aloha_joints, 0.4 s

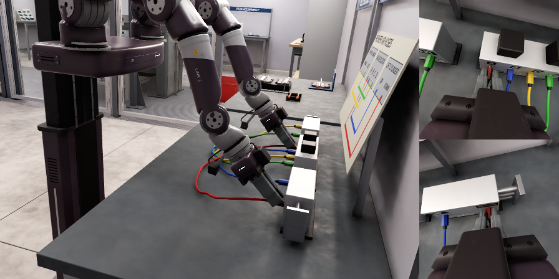R joints 18 62 35 59 -34 -22 19, 627 -319 66, 69 1 -73, 1 -100 0, 13. L joints -16 55 53 44 40 -16 -27, 624 71 65, 66 0 -75, -1 -100 0, 13. Torso joints 874. Base. Camera 673 -1048 449, -26 91 -34, 95 29 6
[-0.275, 0.964, 0.919, 0.768, 0.693, -0.283, -0.472, 0.14, 0.308, 1.086, 0.619, 1.032, -0.592, -0.391, 0.325, 0.14, 0.874, 0.000, 0.000, 0.000]

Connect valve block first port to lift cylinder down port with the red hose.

[-0.264, 1.029, 0.783, 0.815, 0.789, -0.238, -0.579, 0.00, 0.308, 1.092, 0.615, 1.031, -0.598, -0.387, 0.330, 0.38, 0.874, -0.001, 0.000, 0.000]
